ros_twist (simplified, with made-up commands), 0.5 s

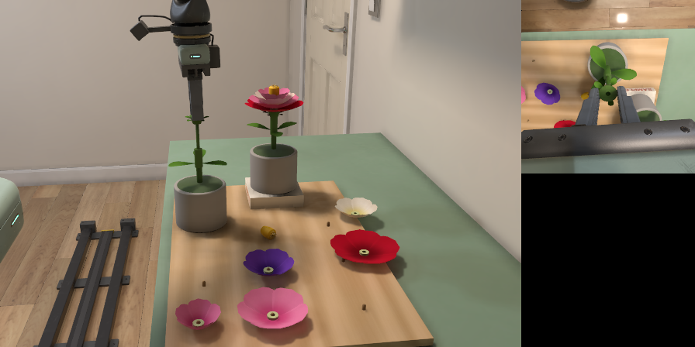R 454 202 1014, 2 1 -100, -7 100 0, 24. Base. Camera 455 -760 1275, 11 92 -37, 99 -12 0

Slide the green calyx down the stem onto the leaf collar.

twist: {linear: {x: 0.000, y: 0.000, z: -0.079}, angular: {x: 0.00, y: 0.00, z: 0.00}}
gripper: {position: 0.023}
cmd_vel: {linear: {x: 0.000, y: 0.000}, angular: {z: 0.000}}
